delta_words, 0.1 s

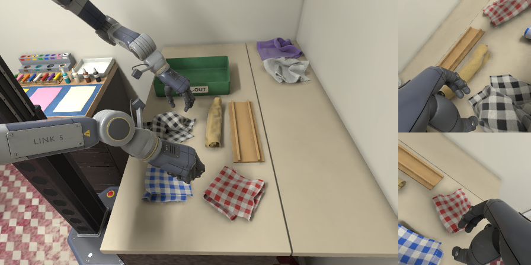R -76 514 384, -1 99 10, 100 1 2, 32, tips 15 23 125, 24 70 126, 6 70 125, -10 41 66, -22 40 59. L -109 556 719, 0 100 0, -93 0 37, 40, tips 15 -20 125, 23 -74 125, 6 -74 125, -10 -40 66, -21 -39 60. Base. Camera 641, -5 70 72, 100 7 0

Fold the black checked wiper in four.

R right 0 close 1t500499499i500500500m500501500r500500500l500500500 L right 7 down 2 away 1 ccw 3 close 1t500500500i500499500m500500500r500500500l501500499
